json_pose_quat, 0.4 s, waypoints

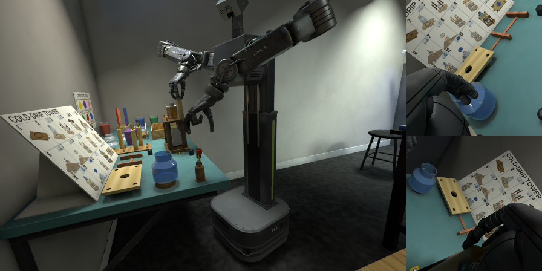R 434 5 1012, 2 2 -100, 94 34 2, 12, tips 13 27 103, 20 50 105, -1 53 105, -9 36 47, -18 35 42. L 502 300 905, 0 0 -100, -87 50 0, 65, tips 13 0 105, 20 -78 105, 5 -78 105, -8 -34 55, -18 -33 50. Base. Camera 803 832 1032, -49 -84 -24, -85 52 -7
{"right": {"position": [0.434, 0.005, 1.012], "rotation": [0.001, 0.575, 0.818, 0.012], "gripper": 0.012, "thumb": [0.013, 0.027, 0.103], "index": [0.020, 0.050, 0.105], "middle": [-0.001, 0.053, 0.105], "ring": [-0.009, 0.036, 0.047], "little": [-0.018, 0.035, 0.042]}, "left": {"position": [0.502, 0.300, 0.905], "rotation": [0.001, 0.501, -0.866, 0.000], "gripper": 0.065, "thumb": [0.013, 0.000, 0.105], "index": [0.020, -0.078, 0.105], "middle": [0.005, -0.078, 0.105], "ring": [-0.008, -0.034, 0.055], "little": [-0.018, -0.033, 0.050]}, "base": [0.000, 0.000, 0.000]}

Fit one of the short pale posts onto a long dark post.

{"right": {"position": [0.435, 0.004, 1.000], "rotation": [0.000, 0.576, 0.818, 0.011], "gripper": 0.000, "thumb": [0.017, 0.056, 0.090], "index": [0.017, 0.037, 0.099], "middle": [0.004, 0.035, 0.097], "ring": [-0.009, 0.036, 0.046]}, "left": {"rotation": [0.002, 0.500, -0.866, 0.000], "ring": [-0.008, -0.034, 0.056], "little": [-0.017, -0.033, 0.049]}}
